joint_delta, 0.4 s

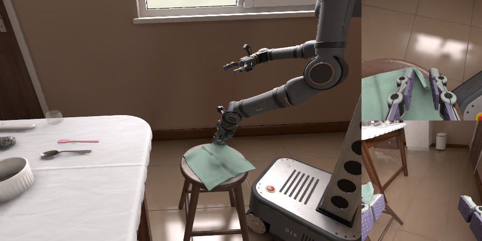R joints 7 10 70 89 -63 86, 548 -96 718, 46 85 -26, 87 -48 -5, 106. L joints -15 9 73 40 -36 125, 384 219 485, 44 -27 -86, -52 -85 0, 24. Torso joints 644. Camera -100 970 1054, 62 -63 -46, -73 -68 -4

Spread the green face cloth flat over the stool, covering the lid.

L490461525438495531510
